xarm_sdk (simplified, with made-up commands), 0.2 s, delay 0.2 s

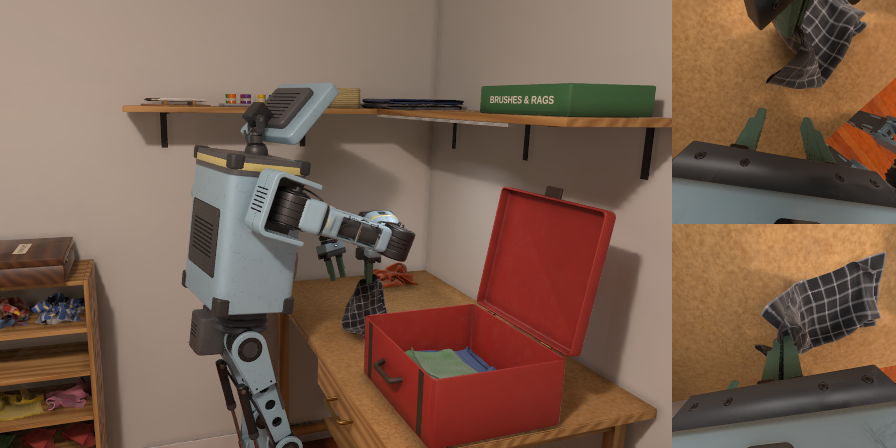R 416 -27 157, 0 -1 -100, -19 -98 1, 2. L 350 72 153, 12 -32 -94, -91 -41 3, 49. Base. Camera -676 -1650 767, 50 84 -21, 86 -50 2
right.set_servo_cartesian([415.7, -27.2, 157.1, 179.6, -0.1, -11.2])
right.set_gripper_position(19)
left.set_servo_cartesian([350.0, 71.6, 152.8, 178.4, -19.8, -65.1])
left.set_gripper_position(378)
base.move(0.0, 0.0, 0.0)

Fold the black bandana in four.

right.set_servo_cartesian([415.8, -27.2, 157.2, 179.6, -0.1, -11.2])
right.set_gripper_position(31)
left.set_servo_cartesian([366.6, 65.5, 149.2, 177.1, -24.8, -80.2])
left.set_gripper_position(372)
base.move(0.0, -0.1, 0.0)
